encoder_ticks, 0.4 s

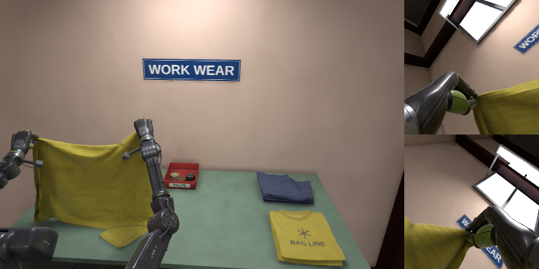R joints 95 24 -46 49 46 -19 -6, 785 -237 513, 96 1 -30, 28 31 91, 0, tips 15 38 125, 22 52 126, 3 50 126, -12 47 122, -28 49 110. L joints 103 33 -80 60 -4 -25 82, 783 241 476, 96 1 -30, -30 7 -95, 0, tips 15 -36 125, 21 -52 126, 1 -50 127, -13 -47 122, -27 -49 110. Torso joints 335. Base. Camera -514 -388 994, 92 -9 -37, -10 -100 0
3131,2325,1528,2609,2566,1831,1977,0,15,38,125,22,52,126,3,50,126,-12,47,122,-28,49,110,3216,2421,1138,2730,2006,1769,2977,0,15,-36,125,21,-52,126,1,-50,127,-13,-47,122,-27,-49,110,335,0,0,2048

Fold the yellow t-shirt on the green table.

3110,2353,1540,2685,2503,1796,2048,0,19,72,108,19,31,117,4,40,120,-12,47,122,-28,49,110,3219,2452,1134,2790,2022,1738,2969,0,19,-70,109,19,-32,117,5,-39,121,-13,-48,122,-27,-49,110,335,13,0,2048
